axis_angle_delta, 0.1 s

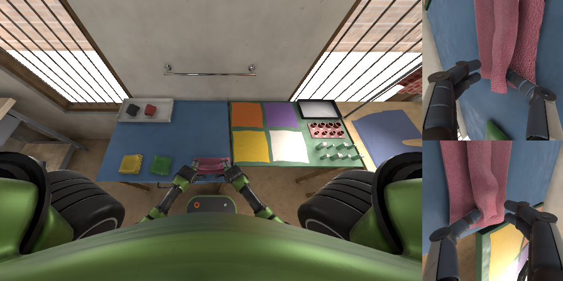R 368 -88 798, 70 16 -70, 68 15 72, 37, tips 0 -28 146, 12 26 146, -12 26 147. L 368 94 798, 70 -15 -70, -69 15 -71, 37, tips 0 28 145, 12 -26 147, -12 -26 146. Base. Head 0 63. Camera 94 0 1705, 45 0 -89, 0 -100 0

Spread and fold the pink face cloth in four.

right position: 0.2 0.0 0.3; gripper: 4.5; thumb: 0.0 -0.4 0.0; index: 0.0 0.4 0.0; middle: 0.0 0.4 0.0
left position: 0.2 0.0 0.3; gripper: 4.5; thumb: 0.0 0.4 0.0; index: 0.0 -0.4 0.0; middle: 0.0 -0.4 0.0
base: 0.0 0.0 0.0
head: 0.1 0.0
